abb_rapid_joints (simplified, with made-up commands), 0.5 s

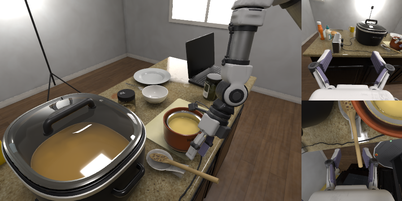R joints 143 19 138 -3 18 51, 464 -263 131, 40 18 -90, -80 -41 -44, 56. L joints 138 52 103 71 -54 32, 601 346 273, 63 -78 -7, -77 -63 7, 96. Torso joints 766. Camera 661 90 587, -11 -82 -55, -99 14 -1
T_ROB_R: MoveAbsJ [142.7,19.4,138.1,-2.6,17.8,51.0], v10, fine, tool0;
T_ROB_R: g_MoveTo 55.9;
T_ROB_L: MoveAbsJ [138.4,52.3,103.0,70.7,-53.9,32.5], v10, fine, tool0;
T_ROB_L: g_MoveTo 96.0;
Set_torso [766.3];

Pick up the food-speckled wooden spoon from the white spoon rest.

T_ROB_R: MoveAbsJ [139.1,15.1,142.2,-9.4,28.1,52.4], v60, fine, tool0;
T_ROB_L: MoveAbsJ [138.6,52.4,103.2,70.6,-53.8,32.4], v10, fine, tool0;
